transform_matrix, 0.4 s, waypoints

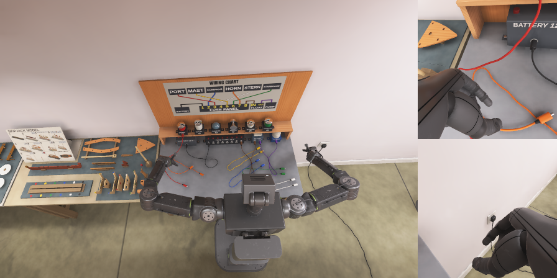R 539 -473 97, 49 32 -81, 37 -92 -14, 12, tips 13 22 105, 13 57 106, 5 36 62, -9 33 56, -18 33 50. L 456 458 121, -8 -48 -88, -69 -60 39, 12, tips 13 -22 105, 13 -57 106, 5 -36 62, -9 -34 56, -18 -33 50. Base. Camera -169 143 1538, 50 5 -87, -2 -100 -6
right matrix: 0.789 0.373 0.488 0.539 0.235 -0.917 0.322 -0.473 0.568 -0.139 -0.811 0.097; gripper: 0.012; thumb: 0.013 0.022 0.105; index: 0.013 0.057 0.106; middle: 0.005 0.036 0.062; ring: -0.009 0.033 0.056; little: -0.018 0.033 0.050
left matrix: 0.716 -0.693 -0.084 0.456 -0.640 -0.603 -0.476 0.458 0.279 0.395 -0.875 0.121; gripper: 0.012; thumb: 0.013 -0.022 0.105; index: 0.013 -0.057 0.106; middle: 0.005 -0.036 0.062; ring: -0.009 -0.034 0.056; little: -0.018 -0.033 0.050
base: 0.000 0.000 0.000

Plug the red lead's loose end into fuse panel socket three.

right index: 0.013 0.056 0.106; little: -0.018 0.032 0.050
left matrix: 0.252 -0.911 -0.326 0.377 -0.863 -0.059 -0.502 0.448 0.438 0.408 -0.801 0.098; thumb: 0.013 -0.023 0.104; index: 0.012 -0.056 0.105
